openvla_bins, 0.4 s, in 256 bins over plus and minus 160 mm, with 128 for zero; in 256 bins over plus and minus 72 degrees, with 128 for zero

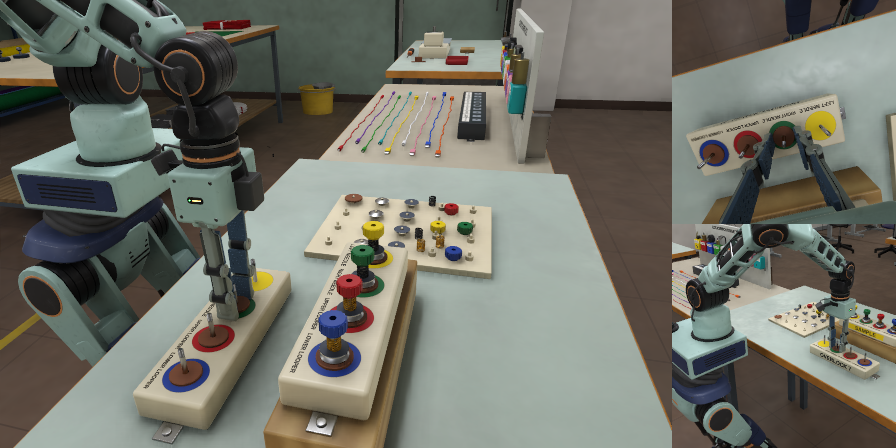R -131 89 622, 4 89 45, 26 -45 85, 35. Base. Camera 1277, -3 -89 -46

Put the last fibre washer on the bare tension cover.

128 128 128 128 128 128 85 128 128 128
